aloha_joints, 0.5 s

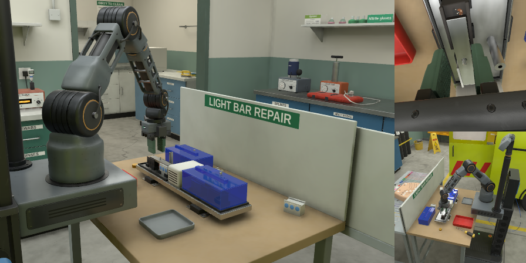R joints -33 37 106 0 36 -57, 435 248 116, 0 0 -100, 100 1 0, 28. Torso joints 581. Base. Camera -240 -952 513, 57 79 -23, 82 -58 2
[-0.584, 0.654, 1.848, 0.002, 0.633, -0.999, 0.30, 0.581, 0.000, 0.000, 0.000]

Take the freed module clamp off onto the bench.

[-0.522, 0.639, 1.899, 0.000, 0.607, -1.052, 0.30, 0.581, 0.000, 0.000, 0.000]
